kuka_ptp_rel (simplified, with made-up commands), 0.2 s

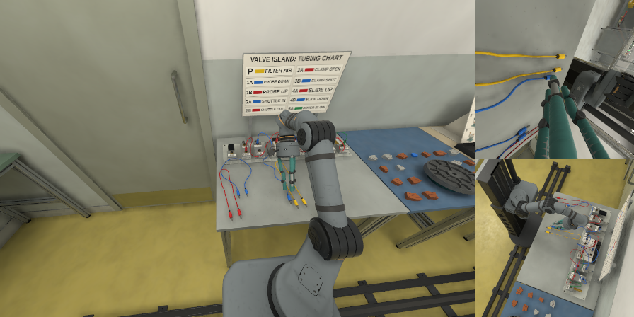R joints 48 -49 46 71 -49 134 -18, 419 -104 55, -68 0 -73, -37 -86 35, 28. Torso joints 597. Base. Head -5 44. Camera 22 162 635, 72 -6 -69, -9 -100 0

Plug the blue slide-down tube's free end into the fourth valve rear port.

PTP_REL {A1 1.10, A2 -1.43, A3 2.72, A4 1.69, A5 1.79, A6 -2.61, A7 1.41}
